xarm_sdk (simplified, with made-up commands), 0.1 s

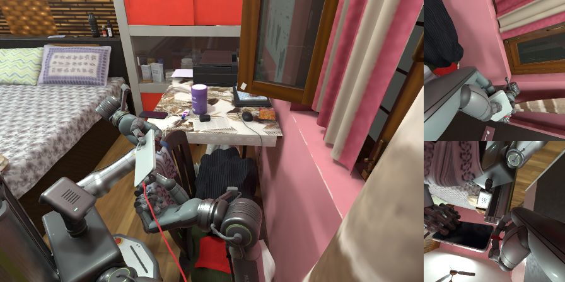R 209 -331 1036, -26 80 54, -52 35 -78, 0, tips 20 47 126, 23 70 129, 7 53 75, -12 51 66, -26 49 61. L 289 -218 1042, -41 -90 13, -73 41 54, 4, tips 19 -41 148, 25 -64 149, 5 -62 150, -15 -59 144, -33 -60 130. Camera 72 -736 1400, 55 63 -55, 75 -66 0
right.set_servo_cartesian([209.2, -330.8, 1035.8, -55.2, 19.2, 30.8])
right.set_gripper_position(0)
right.move_thumb(20.0, 47.2, 126.0)
right.move_index(22.7, 70.4, 129.3)
right.move_middle(7.2, 53.2, 75.1)
right.move_ring(-11.8, 51.3, 66.4)
right.move_little(-25.7, 49.4, 60.8)
left.set_servo_cartesian([289.2, -218.3, 1041.5, 76.5, -56.0, -13.0])
left.set_gripper_position(30)
left.move_thumb(18.7, -41.2, 148.0)
left.move_index(24.9, -64.1, 149.2)
left.move_middle(5.5, -61.8, 149.7)
left.move_ring(-15.1, -58.6, 144.3)
left.move_little(-32.6, -59.8, 130.4)

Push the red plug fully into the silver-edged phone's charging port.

right.set_servo_cartesian([210.6, -327.4, 1036.4, -55.4, 19.2, 30.6])
right.move_thumb(23.8, 64.4, 116.4)
right.move_index(25.3, 51.5, 117.9)
right.move_middle(7.2, 52.7, 75.3)
right.move_ring(-12.0, 51.4, 66.2)
right.move_little(-25.0, 49.0, 61.6)
left.set_servo_cartesian([285.2, -222.3, 1041.5, 76.4, -55.9, -13.2])
left.set_gripper_position(0)
left.move_thumb(19.1, -78.2, 131.0)
left.move_index(23.2, -41.3, 138.2)
left.move_middle(6.0, -52.5, 145.6)
left.move_ring(-14.2, -54.6, 142.5)
left.move_little(-32.4, -60.2, 130.4)
